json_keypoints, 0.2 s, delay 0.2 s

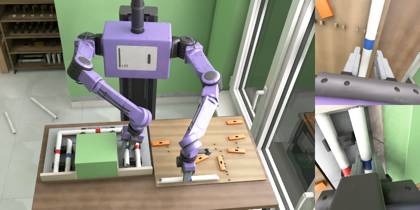R 533 -31 73, 4 -31 -95, 10 -95 31, 21. L 655 234 52, 0 0 -100, 99 12 0, 33. Base. Camera 1578 57 1349, -72 3 -69, 0 100 4
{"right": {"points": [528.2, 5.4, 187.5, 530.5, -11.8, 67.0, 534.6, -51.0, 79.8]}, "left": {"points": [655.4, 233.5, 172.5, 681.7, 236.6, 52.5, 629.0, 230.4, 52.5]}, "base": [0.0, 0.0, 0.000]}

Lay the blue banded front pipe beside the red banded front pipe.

{"right": {"points": [529.2, 5.9, 161.6, 531.8, -21.4, 44.4, 534.0, -40.5, 50.6]}, "left": {"points": [654.8, 233.0, 144.4, 681.1, 235.9, 24.4, 628.4, 230.2, 24.4]}}
